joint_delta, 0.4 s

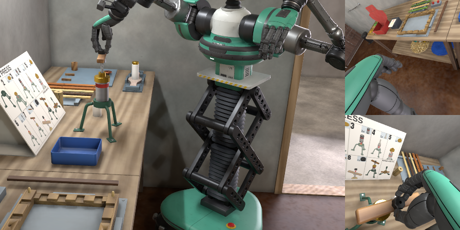R joints 122 13 -116 56 90 -109 120, 601 -186 1129, 2 0 -100, 4 -100 0, 22, tips 13 26 124, 25 63 126, 6 63 126, -10 42 56, -22 42 51. L joints 41 80 7 114 83 -98 22, 417 398 1199, 0 0 -100, -100 0 0, 96, tips 15 12 123, 21 -106 124, 4 -106 125, -13 -107 122, -28 -104 102. Torso joints 273. Base. Camera 1638 1009 1472, -73 -59 -35, -65 76 5

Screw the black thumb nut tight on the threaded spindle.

R556669519765410716220514t502496500i498510498m500510498r500499506l501498505 L501500500500500500500500 B500500500
